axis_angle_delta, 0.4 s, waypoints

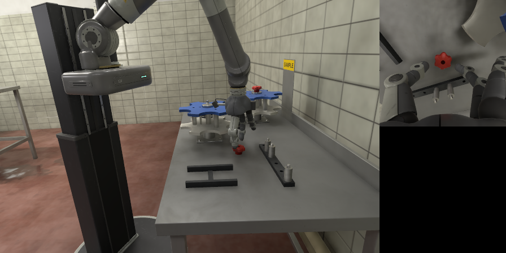R 505 213 64, 0 0 -100, -3 100 0, 62, tips 0 -46 176, 30 121 160, 0 40 178, -30 122 159. Base. Camera 775 -623 401, -48 82 -30, 87 48 -7

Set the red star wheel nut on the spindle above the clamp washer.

position: 0.0 0.0 -0.5; gripper: 6.2; thumb: 0.0 0.2 0.0; index: 0.0 0.5 -0.4; middle: 0.0 0.1 0.0; ring: 0.0 0.3 -0.3
base: 0.0 0.0 0.0
